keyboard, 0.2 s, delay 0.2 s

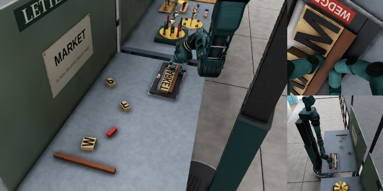R 232 796 1149, -4 100 0, 96 4 -29, 11, tips 0 -25 153, 7 4 147, -7 4 147. Base. Camera 1674, 3 65 76, 100 -4 0

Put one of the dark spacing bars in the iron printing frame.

> thumb 0 -17 7 index 6 7 4 middle -7 7 5
